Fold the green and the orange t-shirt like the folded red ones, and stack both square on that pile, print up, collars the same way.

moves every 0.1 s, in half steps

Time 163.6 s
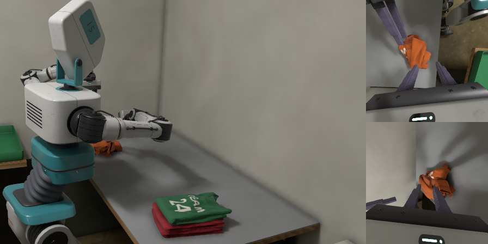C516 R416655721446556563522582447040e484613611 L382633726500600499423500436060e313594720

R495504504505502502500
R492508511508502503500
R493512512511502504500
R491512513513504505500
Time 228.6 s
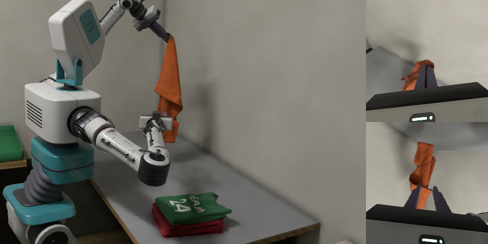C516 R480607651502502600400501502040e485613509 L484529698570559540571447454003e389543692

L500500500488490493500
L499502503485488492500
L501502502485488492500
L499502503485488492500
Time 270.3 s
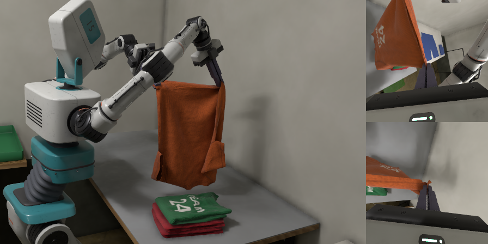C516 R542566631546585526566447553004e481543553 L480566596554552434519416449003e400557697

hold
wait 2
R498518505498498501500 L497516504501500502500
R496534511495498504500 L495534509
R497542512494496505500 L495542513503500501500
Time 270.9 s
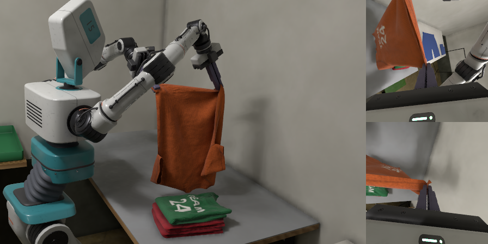C516 R541571633544586525567450555004e482543554 L479571598554553434520416449003e400558698

R494540516494496505500 L492540515504500503500
R493540517495498504500 L489538514
R489538519497498504500 L491538518502498504500
R489538523497498504500e503504512 L488538521504500503500
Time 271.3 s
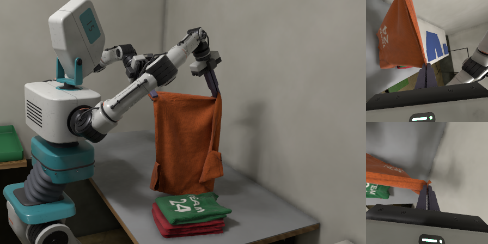C516 R539579637540589523567454558004e484546556 L477579601553555436521418447003e398561702

R488536526497500504500e501502517 L487538524504500503500
R484536527497500504500e502502519 L484538527502500504500
R483538530498500505500 L482536531502500504500
R482538533 L480536532504500503500
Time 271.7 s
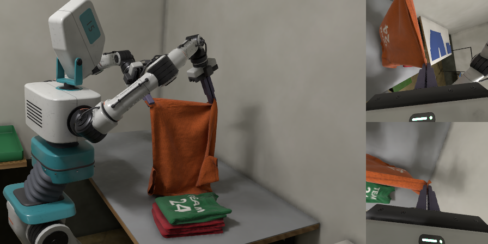C516 R536588643537590521569458559004e485546560 L474587607552557437523419446003e395565708

R481536535497500504500 L481536534504500503500e475514527
R481536538497500504500 L480536536502500504500e474516528
R480536541498500505500 L477538540503500505500
R477536540 L475538541
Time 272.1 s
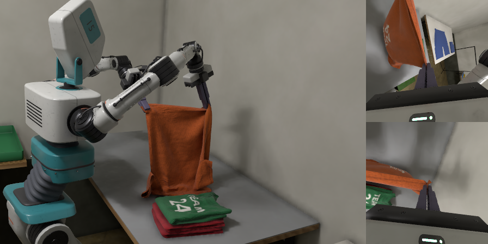C516 R531596651534592519570461560004e486547567 L469595616551560438525421444003e389569714

R475536541499500503500 L475536541504500503500
R476538543497500504500 L476536543504500505500
R478538542498500505500 L476540543
R478540542498498505500e496510537 L478542542502502504500
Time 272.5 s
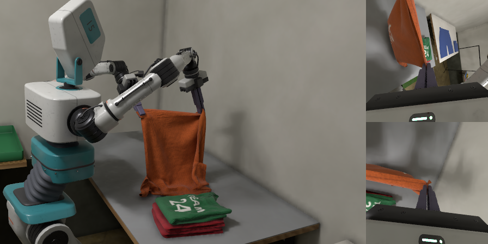C516 R526604660531593518572465560004e486550575 L464604625550562439526422443003e382575720

R477540540e497510539 L477542540504502505500
R477540540501500502500e498512532 L476540538
R478542537504500503500e503514525 L478542537502500504500
R478544537504498505500e503514525 L479544539
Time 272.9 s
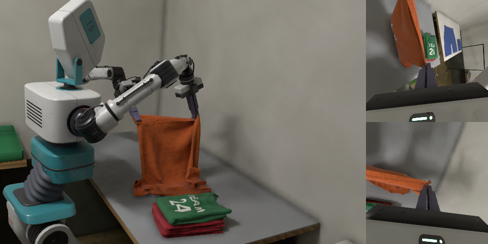C516 R521613669529594518572466560004e486552582 L459613633548564440527424441003e375582725

R479544539 L478544537499500503500
R479544539504500503500 L478544537500500504500
R479544539505500502500 L479544539e460524513
R479544539505498502500 L479544539e456522510
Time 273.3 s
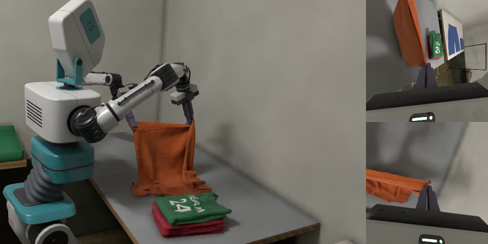C516 R516623677527594521572466560004e486556588 L454623642546565439529424441003e366589729

R479544539504498503500 L478544537501502502500
R481544538504498503500 L478546537500502504500
R481544538505498502500 L479544539
R478544537505500502500e496516529 L479544539502500504500
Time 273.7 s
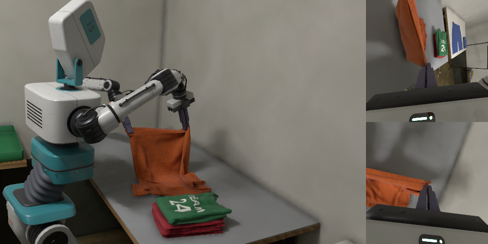C516 R512633686525594524572465560004e486561594 L449633650545565439529425441003e356596730

R476542538504500503500e493518532 L478544537502500504500
R479544539504498503500e495524531 L478544537
R481544538504498503500e495528531 L479546539499500503500
R480542536504500503500e492526530 L479544539500502504500
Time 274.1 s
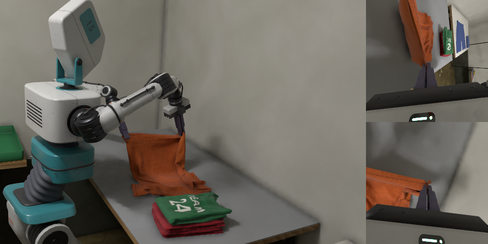C516 R507642694522594526573466559004e484566602 L444642658543566439530425441003e348600730

R478542537505500502500e491526528 L479542539
R481542538505500502500e491526527 L479540539
R481540538508498503500 L478540537499500503500
R480538536508498503500 L478540537500500504500
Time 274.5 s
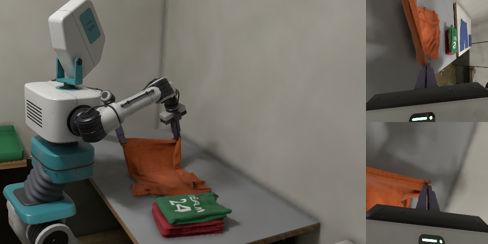C516 R503650701521593530573465558004e482572608 L440650666542566438531425441003e340603729

R480540536507498501500 L480540536500502504500
R479538539507498501500 L480538536
R480538536507500501500 L480538536499500503500
R479536535507500501500 L480536536499500503500
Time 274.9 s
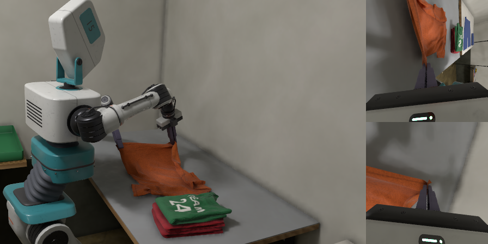C516 R497660710519592535573463557004e480579613 L435660675540567437532426441003e335606728

R481536535507500501500 L480536536499500503500
R481534535507498501500 L481536534499502503500
R481534534507498501500 L481536534
R482534531505500502500 L482534533499500503500
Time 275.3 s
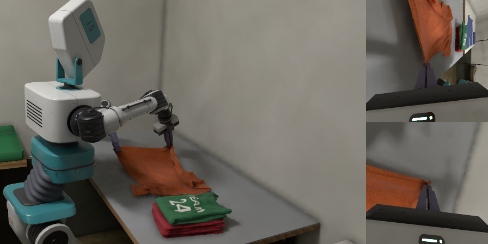C516 R493668718518590540573461556004e477586618 L431668682538567436532425442003e332608727

R482532533505500502500e477530522 L482532531500500504500
R482530533507498501500e479528521 L482532531
R483530530507498501500e483536519 L483532530
R484530527507500501500e485542516 L483530530
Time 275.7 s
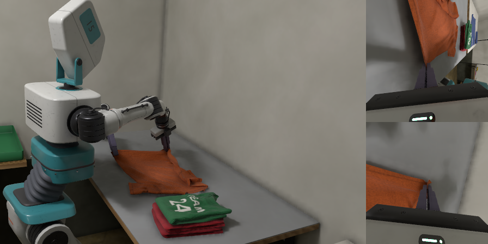C516 R490674724516589543573460555004e472594622 L428674688537567436533426442003e330610727

R485528529507500501500 L482528528e495500498
R484526527 L484526527
R487522524504500500500 L487524524500500500500
R491520513504500500500 L491518513
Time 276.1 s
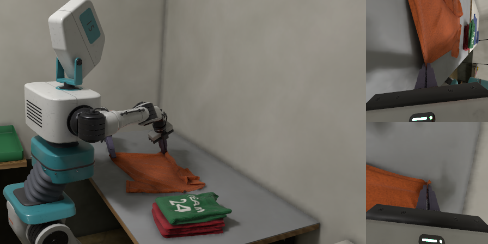C516 R486680730516587547574458553004e467601626 L424680694537567435533426442003e329610726

R498506505
L500500500
hold
hold
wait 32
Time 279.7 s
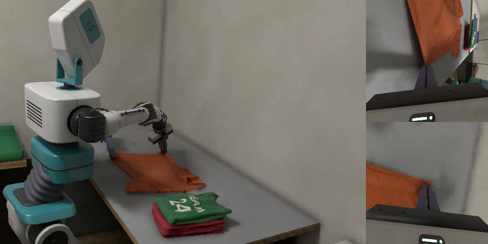C516 R486680730516587548573458553004e467601626 L424680694537567436533426442003e329610726

R496490502
R494478501501500497500e509488496
R490474498502500495500e516480492
R487476495502500495500e516476488
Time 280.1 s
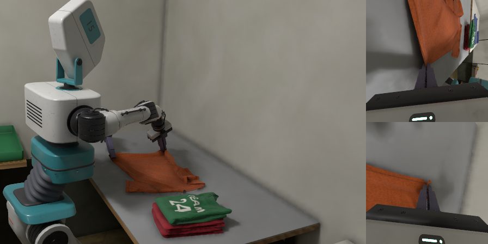C516 R485677730517586548573456553004e469599625 L424680694537567436533426442003e329610726

R484476494504502494500
R482480491505502493500
R477482489506502490500e515472489
R469488486505500491500e516488488
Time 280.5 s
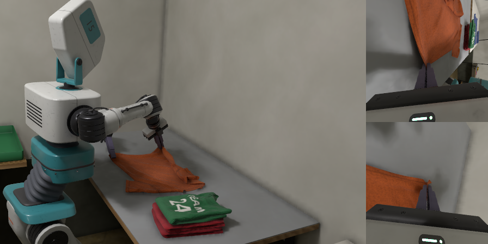C516 R481672728523583551570449550004e472592623 L424680694537567436533426442003e329610726

R457500489502496495500e524542486
R479498492502500495500e533600476 Le500498500
R505494493504506494500e524588475
R509494491505506493500e513540485
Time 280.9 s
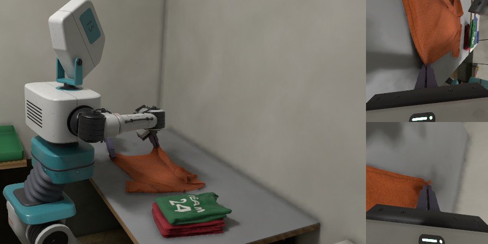C516 R476671726527580553568445548004e477606618 L424680694537567436533426442003e329610726

R488504493505500493500e506538488
R477512489505500491500e499566485
R479518484505502491500e492582484
R480518485506504490500e486578485
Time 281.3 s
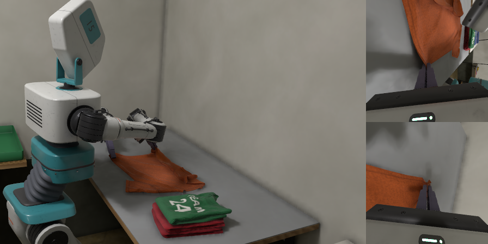C516 R473673723532577556565440545004e477618615 L424680694537567436533426442003e329610726

R484518490506504490500e481564489
R487520491506502490500e481556489
R490522494506502490500e481550489
R492522493505502491500e481544489
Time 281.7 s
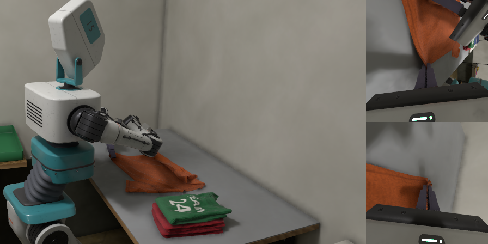C516 R470677721539571558562433541004e474631613 L424680694537567436533426442003e329610726

R494518496504500494500e485532492
R497508499503500496500
hold
R500500500
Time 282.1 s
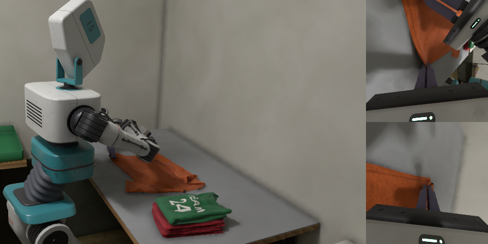C516 R469679720541569560560430540004e472635612 L424680694537567436533426442003e329610726

hold
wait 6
R491494495500500500512e493512499
R481488489498500501516e485522496
R474480488497500504500e481522498
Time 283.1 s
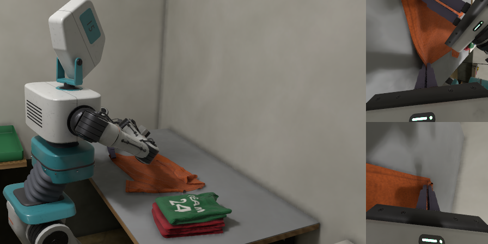C516 R467678719541570559560431540004e470637611 L424680694537567436533426442003e329610726

R478474491497500504519e481516502
R485472492492500506500e482508509
R495468494488500508522e483498515
R501466493486500509500e489486519
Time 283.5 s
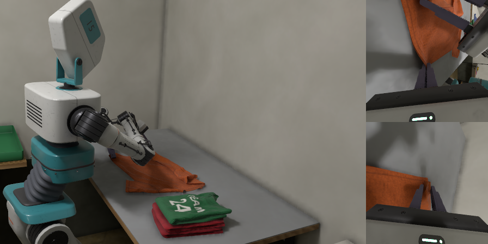C516 R464672718537575555563436544026e466639613 L424680694537567436533426442003e329610726

R502464490486500509500
R501464488486500509500
R504462489486500509504
R506464488488500508500
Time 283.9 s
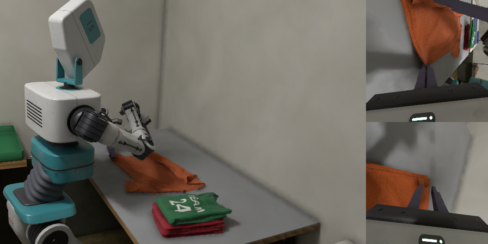C516 R464663715532582547567446550030e466634617 L424680694537567436533426442003e329610726

R505468487490500507500
R503480492
hold
hold
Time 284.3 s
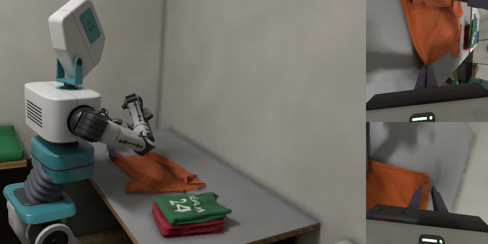C516 R465659713529585543569450552030e467630618 L424680694537567436533426442003e329610726

hold
R516496483496502502500 L496490506500500500512
R531492467495502504503 L493480514502502499517
R539492457495500504500e537502471 L487470528506504499500
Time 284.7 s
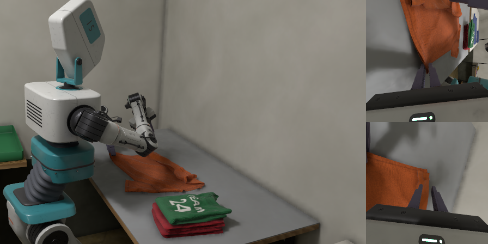C516 R469658709527587541570452553030e469631616 L423677696537568436532426441020e328609726

R539494452494500505500 L482464537510506497510
R538494455494500505500 L486466531512510497500
R537498458493500508500 L494472520514514498500
R538502460493500508500 L504476513516516497500
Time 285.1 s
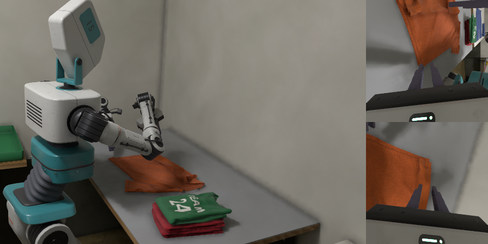C516 R478657699523590537572458555033e476632610 L420670703533573440525432431023e326606726

R537502462493502508503 L512480512518518496504
R536502463493502508500 L518482514520518495500
R536500465493502508500 L523482516522520496500
R537502467493502508500e522492481 L528482518522520496500
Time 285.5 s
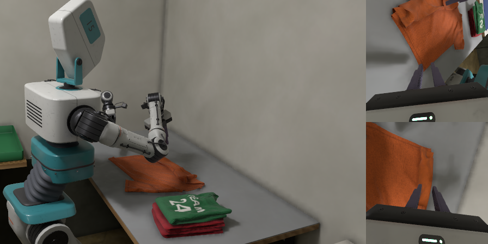C516 R486657691518593532575466556036e480632605 L425666706528581448512443419027e331605727

R537502467492502506500 L531486518522520494503
R538500468493502508500 L535488521522520494500
R536500469493502508503 L535488523522520496500
R536502469491502509500 L537490522524522495500
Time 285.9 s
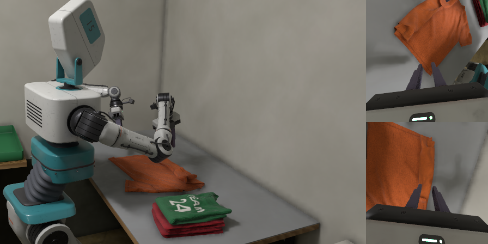C516 R494657684513595527578474557036e484630601 L432663711523588458497458410030e340604729

R536502469491502509504 L537494522523522493504
R535500470493502508500 L535498521522520494500
R534500468493502508500 L532500520522520496500
R534502468493502508500e522480481 L530502517521524499500
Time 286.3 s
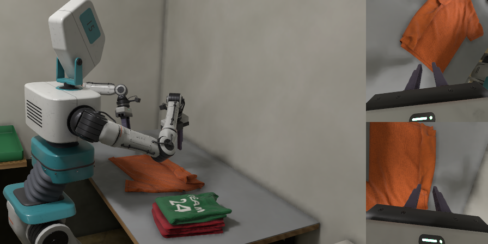C516 R502658678507598521580482557040e487629599 L439663715520593470480474406034e350603730

R535504470493502508500e527472478 L529504515519526502500
R533504471493502508500e525472479 L530506512519524502500e550486498
R531504472493500508503e522472481 L531508510519524502503
R530506470492500506500 L531508510517524503500
